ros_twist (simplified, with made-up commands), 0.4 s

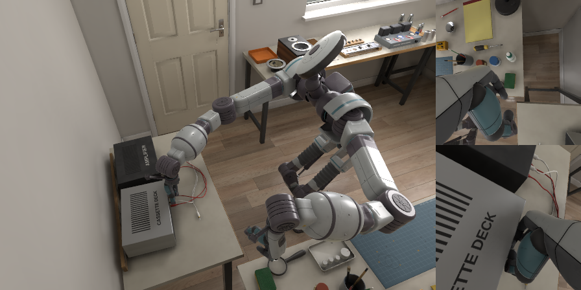R 929 133 65, 10 53 -84, -22 -82 -53, 0, tips 20 46 132, 27 69 136, 9 56 78. L 705 577 333, 34 -61 -71, 40 -59 70, 16, tips 24 -33 133, 25 -84 135, 8 -54 93. Base. Camera 944 1005 1277, -20 -68 -70, -95 32 -4

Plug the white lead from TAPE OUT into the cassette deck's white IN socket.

right_twist: {linear: {x: -0.024, y: 0.000, z: 0.000}, angular: {x: 0.00, y: 0.00, z: 0.04}}
right_gripper: {position: 0.000}
right_thumb: {thumb_x: 0.000, thumb_y: 0.000, thumb_z: 0.000}
right_index: {index_x: 0.000, index_y: 0.000, index_z: 0.000}
right_middle: {middle_x: 0.000, middle_y: 0.000, middle_z: 0.000}
left_twist: {linear: {x: 0.000, y: 0.000, z: 0.000}, angular: {x: 0.00, y: 0.00, z: 0.00}}
left_gripper: {position: 0.016}
left_thumb: {thumb_x: 0.000, thumb_y: 0.000, thumb_z: 0.000}
left_index: {index_x: 0.000, index_y: 0.000, index_z: 0.000}
left_middle: {middle_x: 0.000, middle_y: 0.000, middle_z: 0.000}
cmd_vel: {linear: {x: 0.001, y: 0.000}, angular: {z: 0.001}}
